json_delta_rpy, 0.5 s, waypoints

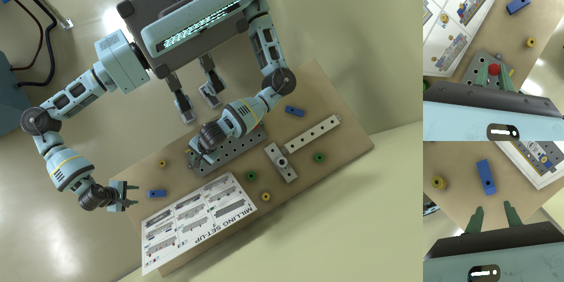R 443 -489 49, 23 36 -91, 84 -54 0, 46. L 461 -202 99, 15 -43 -89, -95 -31 -1, 23. Base. Camera 558 -179 1199, -12 6 -99, 52 86 -2

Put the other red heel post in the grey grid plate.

{"right": {"position": {"x": 0.0, "y": 0.1, "z": 0.1}}, "left": {"position": {"x": -5.6, "y": -6.2, "z": -31.6}, "rotation": {"roll": -0.3, "pitch": -0.4, "yaw": -1.0}, "grip": 0.00}, "base": {"forward": 0.1, "left": 0.1, "turn_left": 0.0}}
